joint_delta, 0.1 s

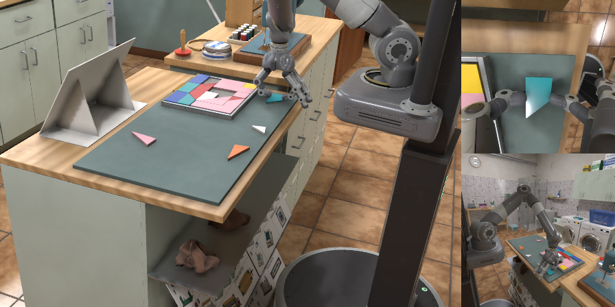R joints -26 51 -57 123 48 54 87, 458 -168 22, -4 0 -100, -99 -10 4, 38, tips 0 -32 158, 30 111 167, 0 30 160, -30 113 166. Torso joints 780. Base. Camera -215 1496 756, 40 -78 -48, -88 -48 5

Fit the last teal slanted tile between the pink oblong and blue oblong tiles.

R498498497500496502502496t500501500i500500500m500498499r500498501 B500500500
